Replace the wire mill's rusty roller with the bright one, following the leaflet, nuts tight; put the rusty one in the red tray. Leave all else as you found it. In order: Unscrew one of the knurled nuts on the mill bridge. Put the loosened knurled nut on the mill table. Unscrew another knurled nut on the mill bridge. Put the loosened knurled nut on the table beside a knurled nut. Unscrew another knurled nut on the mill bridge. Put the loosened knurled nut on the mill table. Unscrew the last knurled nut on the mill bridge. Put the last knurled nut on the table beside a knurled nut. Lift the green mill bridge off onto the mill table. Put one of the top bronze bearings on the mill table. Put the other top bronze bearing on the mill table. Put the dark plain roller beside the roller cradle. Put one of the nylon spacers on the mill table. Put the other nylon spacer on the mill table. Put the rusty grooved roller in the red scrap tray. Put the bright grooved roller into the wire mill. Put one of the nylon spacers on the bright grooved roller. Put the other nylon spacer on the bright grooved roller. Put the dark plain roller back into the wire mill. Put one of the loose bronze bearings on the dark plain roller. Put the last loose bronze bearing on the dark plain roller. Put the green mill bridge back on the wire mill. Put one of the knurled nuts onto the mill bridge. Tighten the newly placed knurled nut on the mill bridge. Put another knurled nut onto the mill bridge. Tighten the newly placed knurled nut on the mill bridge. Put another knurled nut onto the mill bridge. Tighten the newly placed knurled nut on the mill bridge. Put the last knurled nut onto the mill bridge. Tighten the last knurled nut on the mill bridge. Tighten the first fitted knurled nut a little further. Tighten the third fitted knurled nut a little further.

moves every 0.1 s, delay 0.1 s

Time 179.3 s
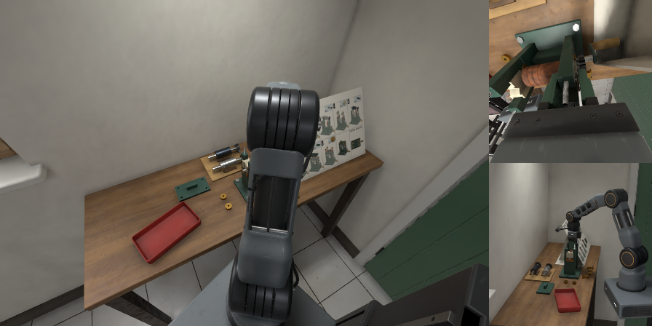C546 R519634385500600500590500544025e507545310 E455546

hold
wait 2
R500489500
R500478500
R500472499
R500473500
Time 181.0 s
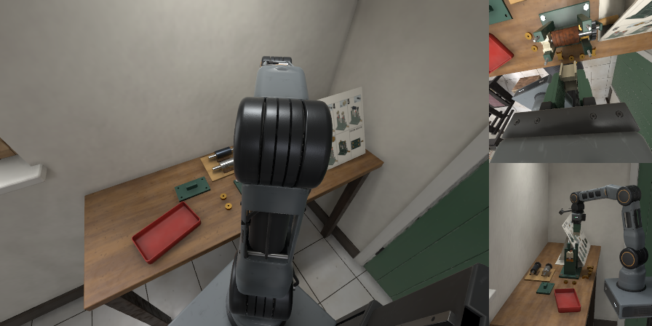C546 R511603372500600501590500544024e502538288 E455546

R477529459
R480538464
R484545471
R487549477
R490553483
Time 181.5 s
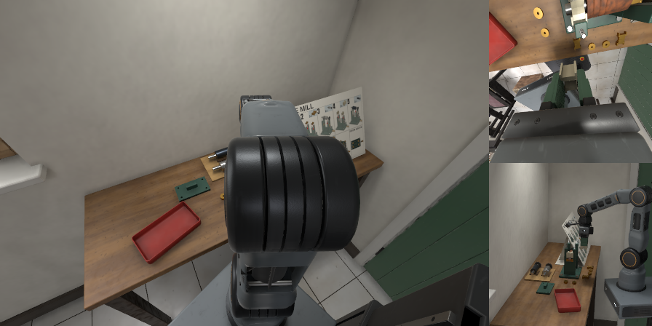C546 R500619351500600500590500544024e501537272 E455546

R492555487
R494555491
R496554494
R498548496
R499541498
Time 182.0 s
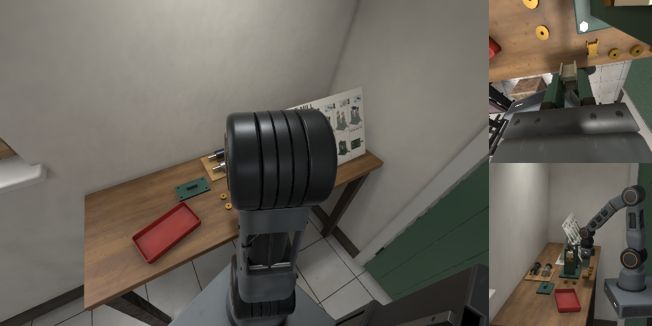C546 R496648345500600500590500544024e500538285 E455546

R500528499
R500519500
R500513500
R500511500
R500507500
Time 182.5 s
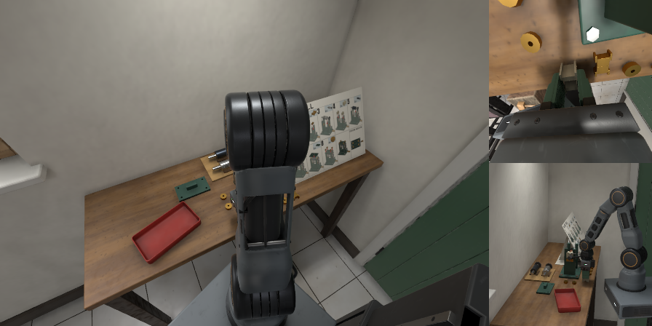C546 R495663344500600500590500544024e499541300 E455546

hold
hold
R500501500500500500511
hold
hold
hold
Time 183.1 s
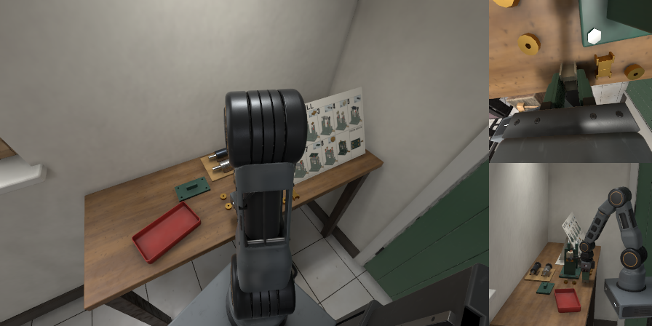C546 R495664344500600501590500544024e499541301 E455546

hold
hold
R500498501
R500491501
R500482500
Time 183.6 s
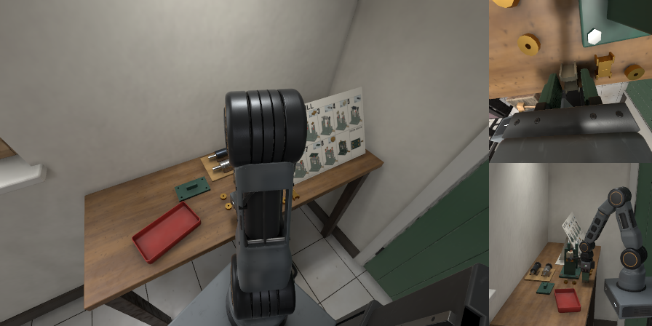C546 R495664344500600500590500544035e499541301 E455546

R500468500
R500455501
R501447504
R501444506
R500443510
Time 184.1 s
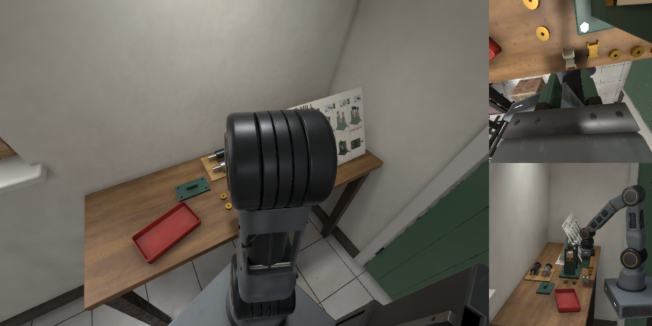C546 R495643345499600501590500544035e501537283 E455546

R500443514499501499500
R501446521
R501451529
R502463540
R502478548
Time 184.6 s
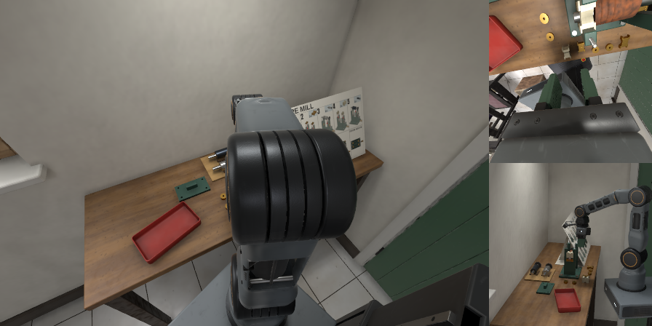C546 R496615356500600501590500544035e501537275 E455546

R502501547
R501520537
R501529521
R501530508
R500529501
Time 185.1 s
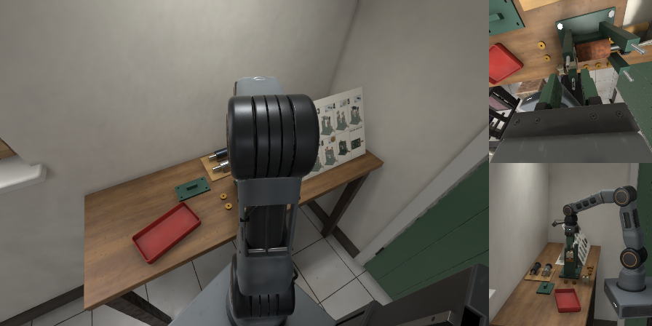C546 R497620374500600500590500544035e500539294 E455546

R500528500
R500526500
R500523499500499500465
R500514500
hold
